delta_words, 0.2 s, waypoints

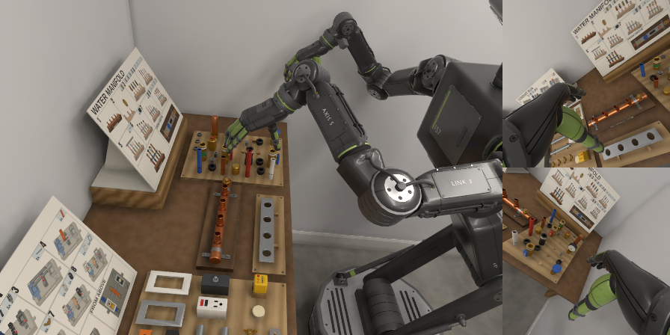R 232 578 1204, 0 100 -1, -100 0 0, 96, tips 15 -12 123, 21 106 124, 4 106 125, -13 107 122, -28 104 102. L 48 534 732, 0 100 -1, 100 0 0, 96, tips 15 12 123, 21 -106 124, 4 -106 125, -13 -107 122, -28 -104 102. Base. Camera 1635, 5 64 77, 100 -8 0

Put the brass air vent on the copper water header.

R left 2 near 2 tipaway 0 L left 4 down 2 near 4 tipaway 0 B530518512
